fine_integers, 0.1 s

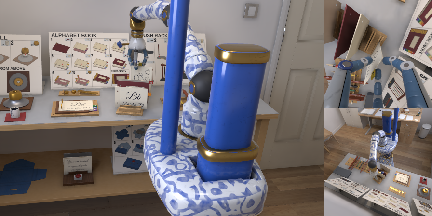R 650 135 957, 1 -2 -100, 96 -29 2, 28, tips 0 -23 146, 18 10 146, -19 11 147. Base. Camera -970 426 1476, 88 -24 -41, -23 -97 6
64970,13492,95740,25059,18556,3,2804,0,-2334,14603,1841,1049,14633,-1862,1078,14652,0,0,0

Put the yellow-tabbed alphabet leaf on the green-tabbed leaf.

64714,12679,95723,25714,19096,1848,2989,0,-2303,14640,1956,1092,14644,-1985,1126,14665,1,-1,0
